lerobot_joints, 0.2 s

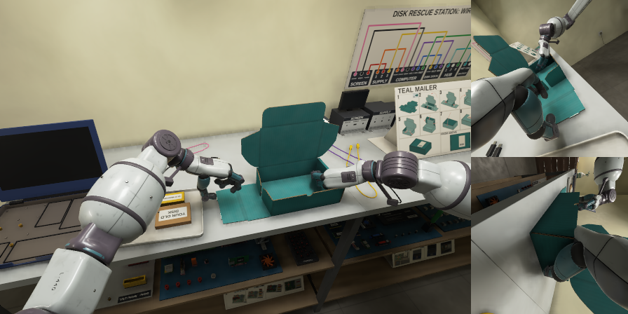R joints 94 52 -62 116 49 -42 -42, 812 -110 26, 82 -5 -58, 3 100 -4, 3, tips 20 43 154, 30 66 154, 5 66 155. L joints 106 54 -63 84 121 -76 -64, 780 260 51, 0 -21 -98, -2 98 -21, 27, tips 24 -25 133, 25 -91 136, 8 -54 93. Torso joints 284. Base. Camera 249 325 586, 80 -16 -58, -21 -98 -2
{"right_j1.pos": 93.6, "right_j2.pos": 51.6, "right_j3.pos": -62.3, "right_j4.pos": 115.5, "right_j5.pos": 49.4, "right_j6.pos": -41.9, "right_j7.pos": -42.0, "right_grip.pos": 3, "right_thumb_x.pos": 19.7, "right_thumb_y.pos": 42.6, "right_thumb_z.pos": 154.2, "right_index_x.pos": 30.1, "right_index_y.pos": 66.1, "right_index_z.pos": 153.9, "right_middle_x.pos": 5.4, "right_middle_y.pos": 66.2, "right_middle_z.pos": 155.0, "left_j1.pos": 106.0, "left_j2.pos": 54.0, "left_j3.pos": -63.1, "left_j4.pos": 83.9, "left_j5.pos": 121.0, "left_j6.pos": -76.3, "left_j7.pos": -64.4, "left_grip.pos": 22, "left_thumb_x.pos": 23.9, "left_thumb_y.pos": -25.3, "left_thumb_z.pos": 133.2, "left_index_x.pos": 24.8, "left_index_y.pos": -90.6, "left_index_z.pos": 135.6, "left_middle_x.pos": 8.4, "left_middle_y.pos": -54.2, "left_middle_z.pos": 92.7, "t1.pos": 284.3, "forward.pos": 0.0, "left.pos": 0.0, "turn_left.pos": 0.0}

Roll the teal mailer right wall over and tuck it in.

{"right_j1.pos": 91.1, "right_j2.pos": 52.9, "right_j3.pos": -61.9, "right_j4.pos": 115.7, "right_j5.pos": 45.6, "right_j6.pos": -38.1, "right_j7.pos": -42.4, "right_grip.pos": 0, "right_thumb_x.pos": 25.1, "right_thumb_y.pos": 79.4, "right_thumb_z.pos": 139.2, "right_index_x.pos": 29.1, "right_index_y.pos": 48.0, "right_index_z.pos": 145.3, "right_middle_x.pos": 6.6, "right_middle_y.pos": 54.0, "right_middle_z.pos": 148.8, "left_j1.pos": 105.9, "left_j2.pos": 53.4, "left_j3.pos": -63.2, "left_j4.pos": 83.9, "left_j5.pos": 120.5, "left_j6.pos": -75.9, "left_j7.pos": -64.0, "left_grip.pos": 23, "left_thumb_x.pos": 24.2, "left_thumb_y.pos": -24.4, "left_thumb_z.pos": 133.2, "left_index_x.pos": 24.8, "left_index_y.pos": -90.6, "left_index_z.pos": 135.6, "left_middle_x.pos": 8.4, "left_middle_y.pos": -54.1, "left_middle_z.pos": 92.8, "t1.pos": 283.8, "forward.pos": 0.1, "left.pos": 0.0, "turn_left.pos": 0.0}
